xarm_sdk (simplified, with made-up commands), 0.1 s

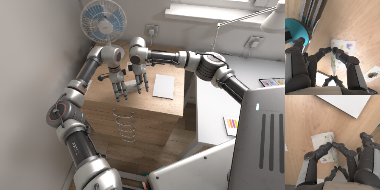R 641 24 66, -10 0 -99, -99 4 10, 0, tips 0 -11 144, 23 77 145, 0 6 147, -23 77 145. L 633 154 58, -10 0 -99, 99 -4 -10, 0, tips 0 8 145, 23 -78 145, 0 -10 147, -23 -78 145. Base. Camera 104 203 754, 53 -20 -83, -34 -94 1
right.set_servo_cartesian([640.8, 24.1, 65.9, 174.1, 0.0, -92.1])
right.set_gripper_position(0)
right.move_thumb(0.0, -10.7, 144.4)
right.move_index(23.0, 77.5, 144.8)
right.move_middle(0.0, 5.6, 146.7)
right.move_ring(-23.0, 77.5, 144.8)
left.set_servo_cartesian([632.8, 153.6, 57.9, -174.2, 0.3, 87.9])
left.set_gripper_position(0)
left.move_thumb(0.0, 7.8, 145.2)
left.move_index(23.0, -77.9, 145.0)
left.move_middle(0.0, -9.5, 147.0)
left.move_ring(-23.0, -78.3, 144.8)
base.move(0.0, 0.0, 0.0)

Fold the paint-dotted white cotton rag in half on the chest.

right.set_servo_cartesian([660.7, 25.1, 57.4, 172.9, 0.0, -92.1])
right.set_gripper_position(1)
right.move_thumb(0.0, -0.4, 139.9)
right.move_index(23.0, 78.1, 144.8)
right.move_middle(0.0, -11.3, 138.2)
right.move_ring(-23.0, 78.1, 144.8)
left.set_servo_cartesian([648.1, 154.0, 51.3, -172.7, 0.0, 87.9])
left.move_thumb(0.0, -4.5, 139.5)
left.move_index(23.0, -78.0, 144.9)
left.move_middle(0.0, 8.7, 138.2)
left.move_ring(-23.0, -77.9, 145.0)
base.move(-0.1, -0.1, 0.0)
